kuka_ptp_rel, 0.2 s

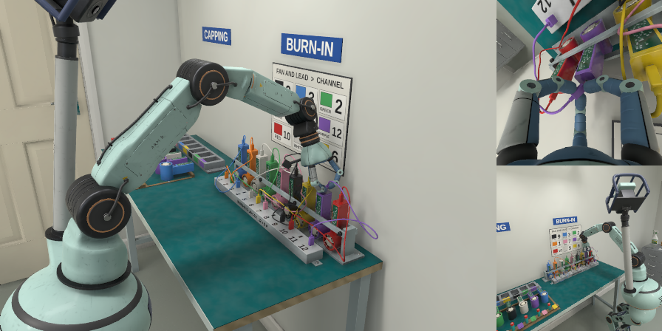R joints -7 32 74 -29 59 -7, 607 -31 172, 16 -38 -91, 89 46 -3, 12, tips 0 -13 132, 14 8 132, -10 8 132. Torso joints 208. Base. Camera -126 -873 683, 45 82 -37, 88 -48 -1

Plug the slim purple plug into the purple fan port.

GRIP(0.1)
